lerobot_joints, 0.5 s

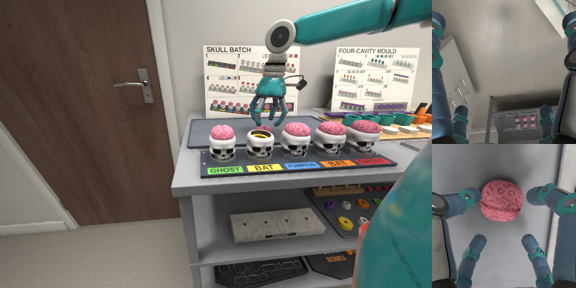R joints 32 91 -40 110 90 -79 -65, 375 -477 60, 0 0 -100, -5 100 0, 61, tips 0 -37 123, 37 0 123, 0 37 123, -37 0 123. L joints 91 88 -69 110 -69 99 -46, 396 370 265, 0 0 -100, 0 -100 0, 126, tips 0 73 123, 73 0 123, 0 -73 123, -73 0 123. Torso joints 474. Base. Head -41 29. Camera 145 -60 214, 66 -58 -48, -66 -75 0
{"right_j1.pos": 32.3, "right_j2.pos": 90.9, "right_j3.pos": -39.9, "right_j4.pos": 109.5, "right_j5.pos": 89.7, "right_j6.pos": -79.2, "right_j7.pos": -65.2, "right_grip.pos": 49, "right_thumb_x.pos": 0.0, "right_thumb_y.pos": -37.4, "right_thumb_z.pos": 123.0, "right_index_x.pos": 37.2, "right_index_y.pos": 0.0, "right_index_z.pos": 122.8, "right_middle_x.pos": 0.0, "right_middle_y.pos": 37.4, "right_middle_z.pos": 123.1, "right_ring_x.pos": -37.5, "right_ring_y.pos": 0.0, "right_ring_z.pos": 122.7, "left_j1.pos": 91.3, "left_j2.pos": 88.3, "left_j3.pos": -68.9, "left_j4.pos": 109.8, "left_j5.pos": -69.0, "left_j6.pos": 98.6, "left_j7.pos": -46.3, "left_grip.pos": 100, "left_thumb_x.pos": 0.0, "left_thumb_y.pos": 72.7, "left_thumb_z.pos": 123.1, "left_index_x.pos": 72.8, "left_index_y.pos": 0.0, "left_index_z.pos": 123.1, "left_middle_x.pos": 0.0, "left_middle_y.pos": -72.8, "left_middle_z.pos": 123.1, "left_ring_x.pos": -72.8, "left_ring_y.pos": 0.0, "left_ring_z.pos": 123.1, "t1.pos": 473.5, "forward.pos": 0.0, "left.pos": 0.0, "turn_left.pos": 0.0, "pan.pos": -41.4, "tilt.pos": 28.5}

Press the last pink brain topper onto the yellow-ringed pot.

{"right_j1.pos": 30.3, "right_j2.pos": 88.1, "right_j3.pos": -41.5, "right_j4.pos": 107.6, "right_j5.pos": 86.3, "right_j6.pos": -76.7, "right_j7.pos": -60.3, "right_grip.pos": 48, "right_thumb_x.pos": 0.0, "right_thumb_y.pos": -37.5, "right_thumb_z.pos": 123.0, "right_index_x.pos": 36.5, "right_index_y.pos": 0.0, "right_index_z.pos": 122.8, "right_middle_x.pos": 0.0, "right_middle_y.pos": 37.1, "right_middle_z.pos": 123.2, "right_ring_x.pos": -37.2, "right_ring_y.pos": 0.0, "right_ring_z.pos": 122.7, "left_j1.pos": 91.3, "left_j2.pos": 88.4, "left_j3.pos": -68.9, "left_j4.pos": 109.8, "left_j5.pos": -69.0, "left_j6.pos": 98.6, "left_j7.pos": -46.3, "left_grip.pos": 100, "left_thumb_x.pos": 0.0, "left_thumb_y.pos": 72.7, "left_thumb_z.pos": 123.1, "left_index_x.pos": 72.8, "left_index_y.pos": 0.0, "left_index_z.pos": 123.1, "left_middle_x.pos": 0.0, "left_middle_y.pos": -72.8, "left_middle_z.pos": 123.1, "left_ring_x.pos": -72.8, "left_ring_y.pos": 0.0, "left_ring_z.pos": 123.1, "t1.pos": 473.5, "forward.pos": 0.1, "left.pos": -0.1, "turn_left.pos": 0.0, "pan.pos": -41.4, "tilt.pos": 28.5}
